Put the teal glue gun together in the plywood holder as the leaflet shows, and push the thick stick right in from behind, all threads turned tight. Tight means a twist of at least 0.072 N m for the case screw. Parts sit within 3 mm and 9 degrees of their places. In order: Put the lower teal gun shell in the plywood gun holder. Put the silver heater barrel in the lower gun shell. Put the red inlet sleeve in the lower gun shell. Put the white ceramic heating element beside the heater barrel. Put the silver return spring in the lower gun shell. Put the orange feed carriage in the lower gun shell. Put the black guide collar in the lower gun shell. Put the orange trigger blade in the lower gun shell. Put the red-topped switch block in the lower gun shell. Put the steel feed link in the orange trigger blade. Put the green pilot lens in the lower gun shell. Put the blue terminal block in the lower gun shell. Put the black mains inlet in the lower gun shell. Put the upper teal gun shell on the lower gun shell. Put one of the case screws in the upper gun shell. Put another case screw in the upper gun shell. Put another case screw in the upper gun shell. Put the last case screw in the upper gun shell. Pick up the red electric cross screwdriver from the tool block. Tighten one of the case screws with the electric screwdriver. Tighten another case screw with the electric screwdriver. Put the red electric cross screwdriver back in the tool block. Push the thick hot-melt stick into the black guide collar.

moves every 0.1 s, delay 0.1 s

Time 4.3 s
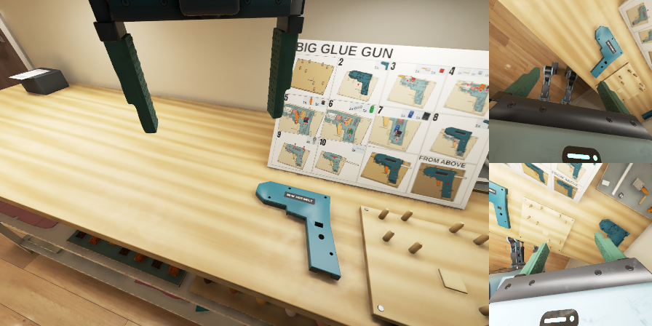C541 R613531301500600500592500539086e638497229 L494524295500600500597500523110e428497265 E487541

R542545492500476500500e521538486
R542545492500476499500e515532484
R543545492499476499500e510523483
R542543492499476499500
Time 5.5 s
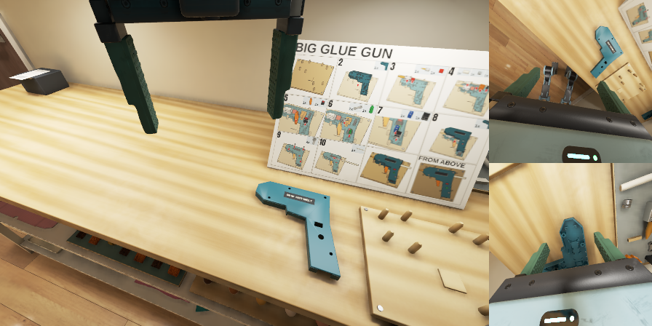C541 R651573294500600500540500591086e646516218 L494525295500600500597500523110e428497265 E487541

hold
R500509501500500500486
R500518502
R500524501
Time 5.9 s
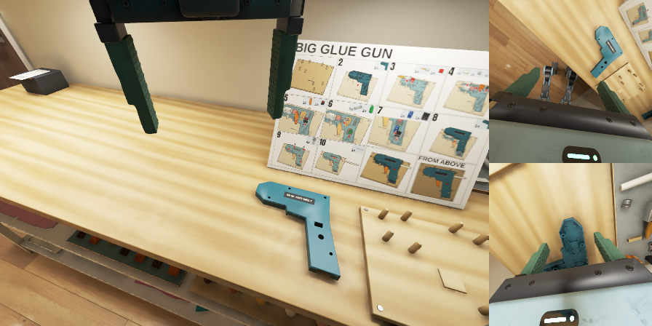C541 R651576295500600500541500591077e647517219 L494525295500600500597500523110e428497265 E487541

R500526501500501500500
R500522500
R500515500
R500507500
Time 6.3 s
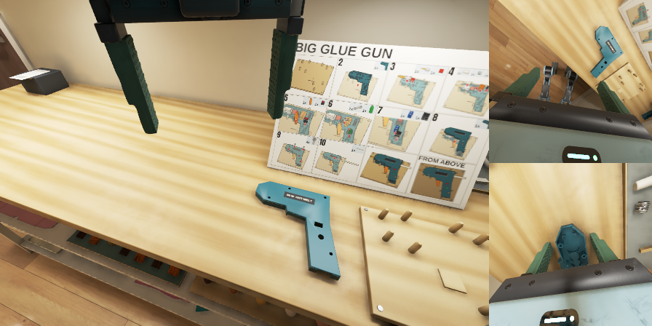C541 R651586295500600499541501591072e647518220 L494525295500600500597500523110e428497265 E487541

R500502500
hold
R500500500500500500473
hold
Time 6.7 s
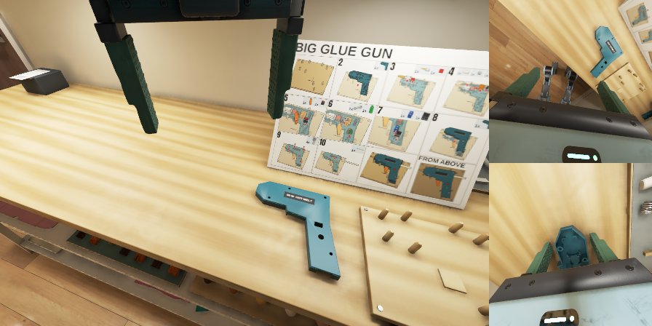C541 R651587295500600500541500591065e647518220 L494525295500600500597500523110e428497265 E487541

hold
hold
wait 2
R500490500
R499478501
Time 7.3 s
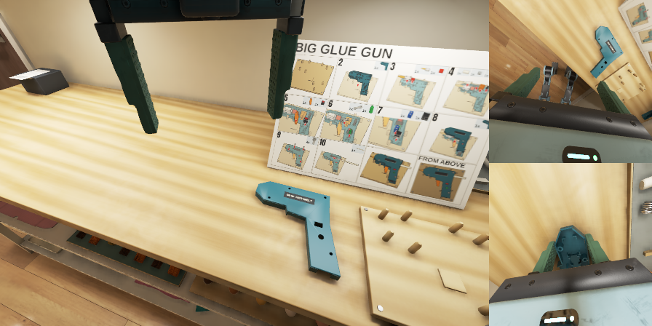C541 R651586295500600500541500591055e647518220 L494525295500600500597500523110e428497265 E487541

R494467502500499500500e499499498
R486461505
R472466510500498500500
R459476514500497500500
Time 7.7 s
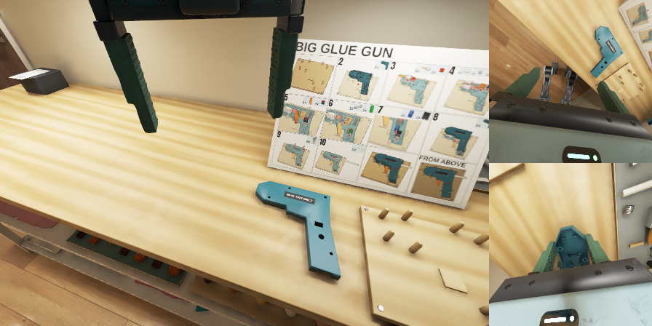C541 R648573296500600500541500591055e647517219 L494524295500600500597500523110e428497265 E487541

R447484514500496501500
R439490512500496501500
R435497508
R435502504500498501500e503521535
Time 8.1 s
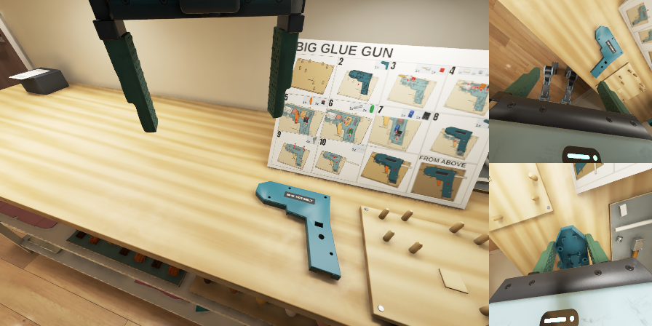C541 R622565302500600500535500594055e648520232 L494524295500600500597500523110e429497265 E487541

R442504501500498501500e502530539
R448505501
R450506501499499501500
R448508500499498501500e483556560
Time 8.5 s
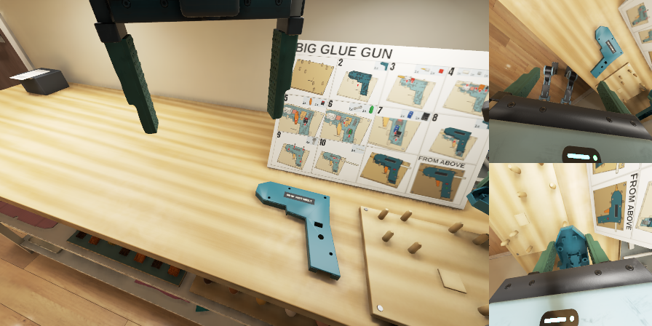C541 R597567303500600500533500594055e647539252 L494525295500600500597500523110e428497265 E487541

R449508500500498500500e476538555
R454507500e477520544
R463509498500499500500e481511531
R476511498e490504516
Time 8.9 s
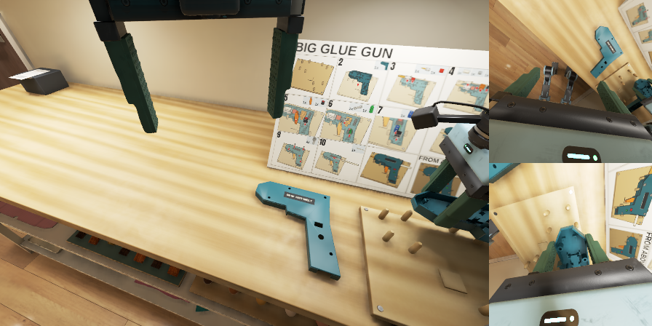C541 R577570302500600501531499595055e637551272 L494525295500600500597500523110e428497265 E487541

R488511500e497498505
R496506500
hold
R500500500
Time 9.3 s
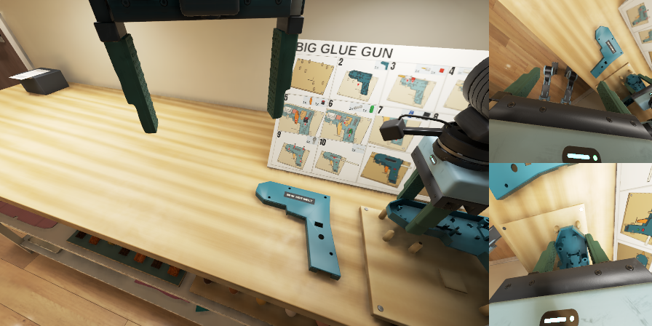C541 R572574302500600501531499595055e636550273 L494524295500600500597500523110e428497265 E487541

hold
hold
R500502498
R501504497500500499500
R501505498e502495497
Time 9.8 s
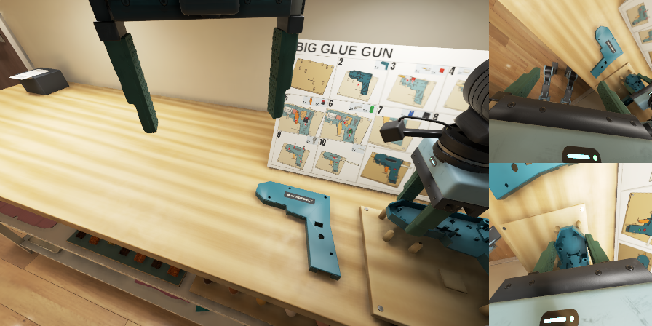C541 R572575301500600501531499595055e636550272 L494524295500600500597500523110e428497265 E487541

R501505499
R501505500
R500505500
R500505500
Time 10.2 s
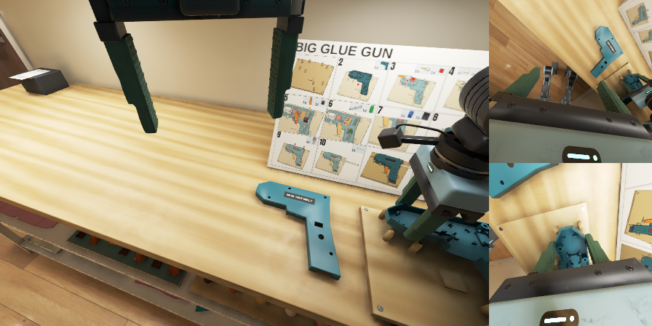C541 R572577301501600501531499595055e637549271 L494524295500600500597500523110e428497265 E487541

R500504499
R500504499
R500504500
R500505500
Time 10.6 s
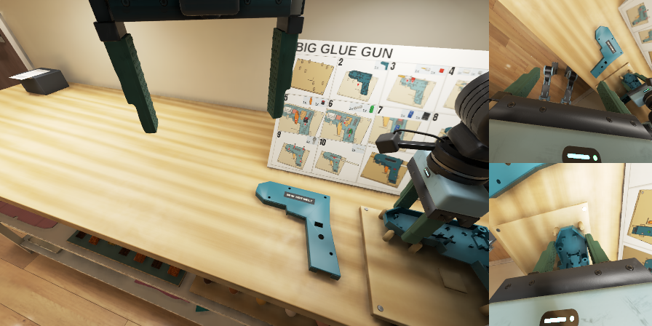C541 R572579301501600501531499595055e638549270 L494524295500600500597500523110e428497265 E487541

R500505500
R501506500
R500506500
R500505500
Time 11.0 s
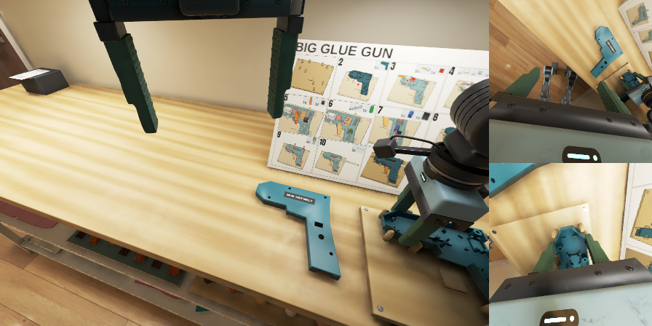C541 R572582301501600501531499595055e638550270 L494524295500600500597500523110e428497265 E487541

R500505500
R500505500
R500504500
hold
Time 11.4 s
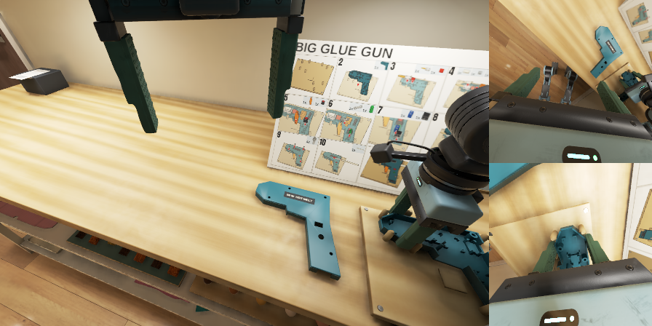C541 R572584301501600500531500595055e638550269 L494524295500600500597500523110e428497265 E487541

hold
R500501500
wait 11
R500501500501500500510
R500501500501500500509
hold
hold
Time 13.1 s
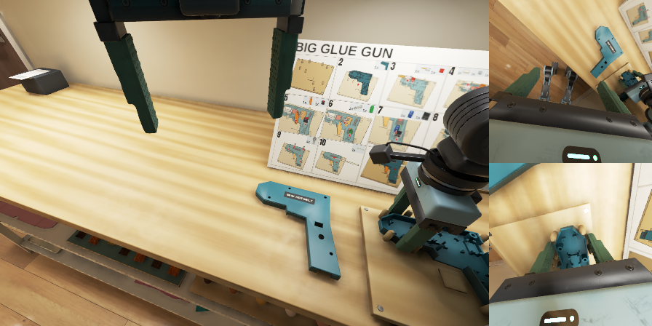C541 R572584301501600500531499595064e638550269 L494524295500600500597500523110e428497265 E487541

R500495500
R500487501
R502478501500501500500
R505471500500503500500
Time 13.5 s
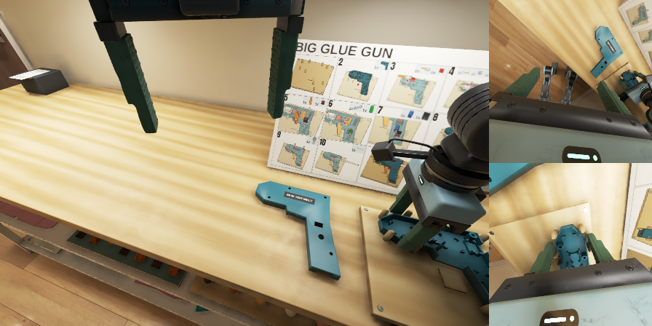C541 R572580301501600501531499595064e638549270 L494524295500600500597500523110e428497265 E487541

R515474499500509500540
R529486500500516500540
R543495500499522500540
R553499499499528500532
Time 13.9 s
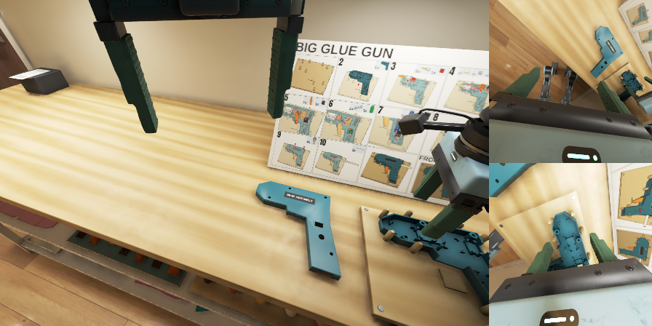C541 R582571301501600501548499588085e644543260 L494524295500600500597500523110e428497265 E487541

R557498499500531500500
R558494499500532499500e512477450
R557490500500533499500e506484461
R556486501500534500500e503487469
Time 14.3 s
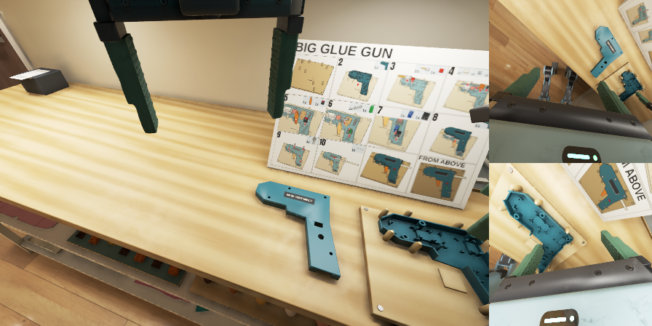C541 R607569301501600499583500556110e649533239 L494524295500600500597500523110e428497265 E487541

R554482502500534500500
R553479502500533499500e499485484
R550476505500534499500e497479489
R547473510500535499500e495475499
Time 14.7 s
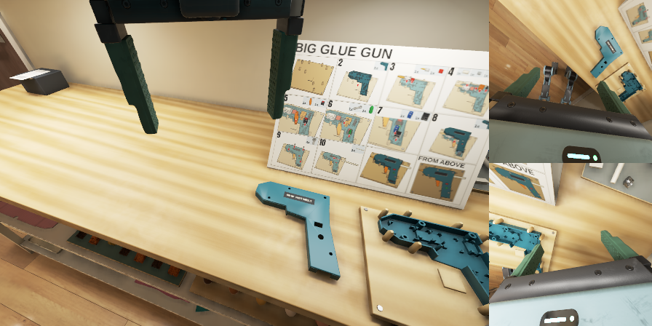C541 R631561302500600499600500507110e649526231 L494525295500600500597500523110e428497265 E487541

R541471516500534499500e493475510
R534471520500531499500e494485521
R527474522500528499500e496497528
R521479521501524500500e495495527
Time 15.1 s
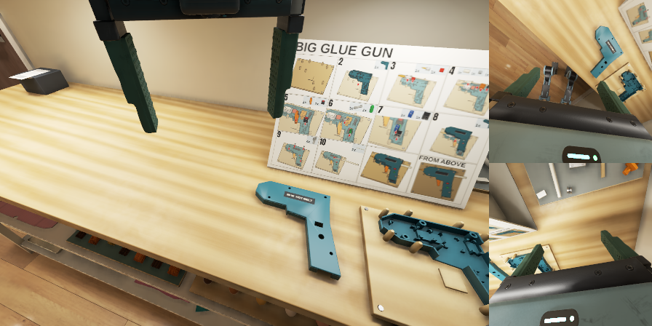C541 R647548309500600499591500458110e647519239 L494524295500600500597500523110e428497265 E487541

R515483519500520500500e491484521
R512483519500519500500e486471518
R512481520501519499500e481464518
R513481521501519499500e477465522
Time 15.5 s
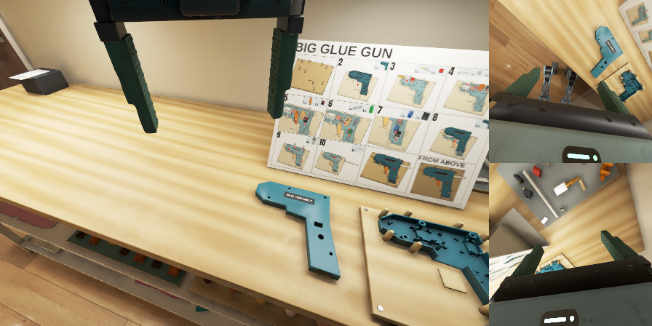C541 R654539318499600499573500431110e640508248 L494525295500600500597500523110e428497265 E487541

R511487518500515500500
R507496512501510500500
R504502506501505500500
R502501501
